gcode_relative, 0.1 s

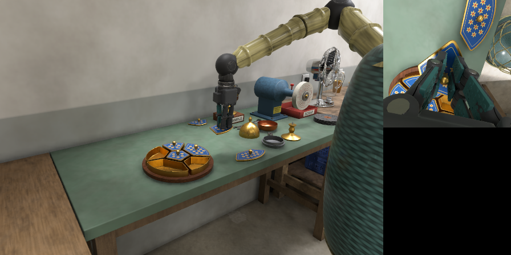R 653 -58 148, 1 0 -100, -98 21 -1, 13. Base. Camera -52 677 499, 73 -59 -34, -63 -78 -1

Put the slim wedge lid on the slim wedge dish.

G91 G1 X0.8 Y-2.2 Z-0.6 A0.1 B0.0 C0.0 S0.0
M100 (base) 0.2 0.0 2.8
